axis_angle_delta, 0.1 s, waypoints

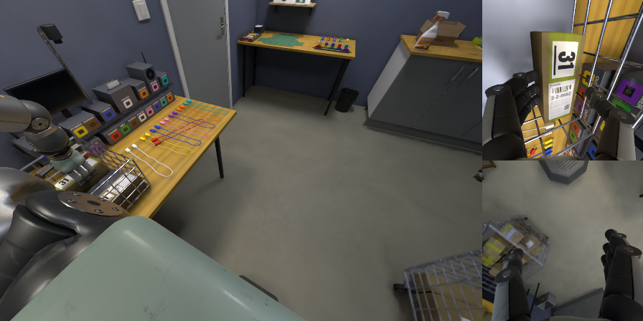R 439 -305 394, 0 0 -100, 48 88 0, 126, tips 0 -75 145, 23 74 147, 0 74 147, -23 74 147. L 170 782 98, -4 47 -88, -9 88 47, 73, tips 0 46 145, 23 -44 147, 0 -44 147, -23 -44 146. Base. Head 29 49. Camera 121 39 615, 58 32 -75, 48 -88 0

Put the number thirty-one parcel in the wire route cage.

right position: 0.0 0.1 0.1; rotation: 1.00 0.06 0.00 0.1
left position: -0.1 0.5 0.4; rotation: 0.99 0.12 0.00 9.1; gripper: 7.2; thumb: 0.0 -0.1 0.0; index: 0.0 0.1 0.0; middle: 0.0 0.1 0.0; ring: 0.0 0.1 0.0
base: -0.1 0.0 0.0
head: -0.5 0.1
